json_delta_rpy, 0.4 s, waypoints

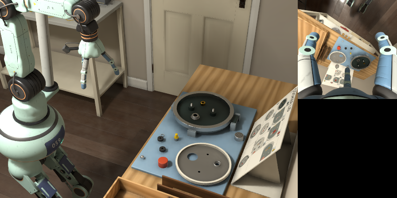R 343 -17 1275, 0 0 -100, 0 100 0, 142, tips 0 -82 147, 71 41 147, -71 41 147. Base. Camera 1032 -1030 2045, -34 73 -60, 92 40 -3

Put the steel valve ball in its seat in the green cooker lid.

{"arm": {"position": {"x": 2.1, "y": 2.2, "z": -0.8}, "rotation": {"roll": -0.1, "pitch": 0.1, "yaw": 0.0}}, "base": {"forward": 50.3, "left": 46.1, "turn_left": 0.0}}
